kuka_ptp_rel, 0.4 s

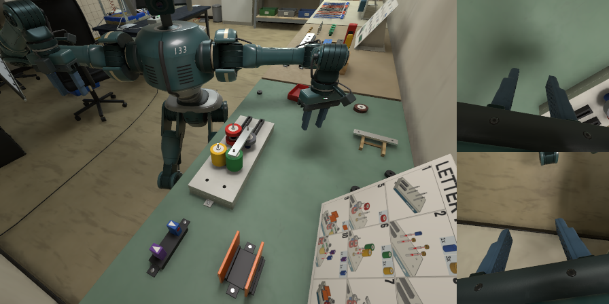R joints 118 68 -78 127 -57 112 -114, 289 -265 242, 0 1 -100, -1 100 1, 62. L joints 111 102 -92 112 -87 109 29, 290 505 132, 0 0 -100, 33 -95 0, 39. Torso joints 284. Base. Camera 844 310 542, -71 -10 -70, -10 99 -5

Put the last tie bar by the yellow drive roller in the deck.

R: PTP_REL {A1 -0.14, A2 0.11, A3 -0.08, A4 0.17, A5 -0.16, A6 -0.15, A7 -0.04}
L: PTP_REL {A1 -3.27, A2 4.63, A3 0.44, A4 -12.85, A5 -5.37, A6 -2.76, A7 -3.75}
SET_torso({t1 1.3})
